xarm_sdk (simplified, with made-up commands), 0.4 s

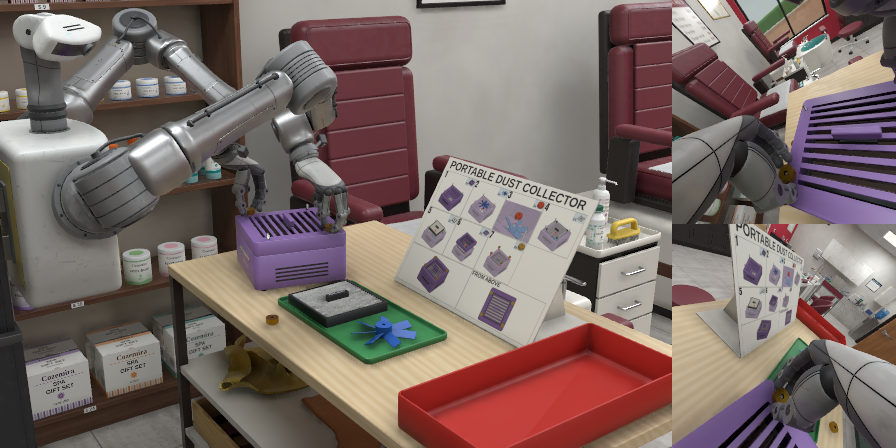R 616 -28 133, 0 0 -100, 16 -99 0, 17, tips 16 33 134, 25 66 135, 6 68 135, -11 47 60. L 528 182 135, -1 0 -100, -91 -42 1, 29, tips 15 -28 134, 26 -73 135, 7 -74 136, -11 -44 71. Base. Camera -277 -1427 669, 52 80 -31, 84 -55 -1
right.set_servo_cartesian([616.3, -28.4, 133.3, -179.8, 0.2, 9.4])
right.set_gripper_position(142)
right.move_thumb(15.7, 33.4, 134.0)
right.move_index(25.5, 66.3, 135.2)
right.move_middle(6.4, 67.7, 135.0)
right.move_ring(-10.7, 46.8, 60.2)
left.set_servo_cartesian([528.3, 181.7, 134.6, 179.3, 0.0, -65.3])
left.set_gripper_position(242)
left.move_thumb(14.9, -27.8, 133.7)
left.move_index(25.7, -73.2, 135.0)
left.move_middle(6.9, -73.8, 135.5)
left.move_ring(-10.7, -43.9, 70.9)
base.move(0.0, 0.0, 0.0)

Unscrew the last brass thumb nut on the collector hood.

right.set_servo_cartesian([616.5, -30.0, 133.4, -180.0, 0.2, 53.6])
right.set_gripper_position(19)
right.move_thumb(15.8, 47.9, 129.9)
right.move_index(24.7, 60.9, 133.1)
right.move_middle(6.0, 61.9, 132.3)
right.move_ring(-10.7, 47.1, 60.1)
left.set_servo_cartesian([528.0, 182.6, 133.4, 179.8, -0.1, -109.8])
left.set_gripper_position(140)
left.move_thumb(16.2, -35.3, 134.5)
left.move_index(25.8, -64.6, 135.9)
left.move_middle(6.9, -69.0, 135.6)
left.move_ring(-10.6, -43.7, 70.3)
base.move(-0.1, 0.0, 0.0)
